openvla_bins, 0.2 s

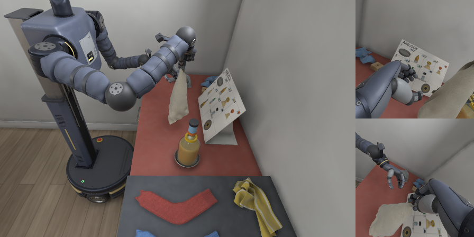R 19 -246 871, -7 64 77, 18 -75 64, 0, tips 16 53 121, 25 52 126, 5 37 119, -10 43 56, -22 42 51. L -22 -229 1074, 45 85 -27, -88 37 -30, 36, tips 15 -22 124, 21 -73 125, 4 -72 125, -12 -73 122, -28 -75 109. Base. Camera 1572, 8 -72 -69

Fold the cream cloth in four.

130 125 127 125 115 117 0 128 128 128 128 128 128 128 128 128 128 128 128 128 128 128 126 128 131 119 121 123 97 128 128 128 128 128 128 128 128 128 128 128 128 128 128 128 128 128 128
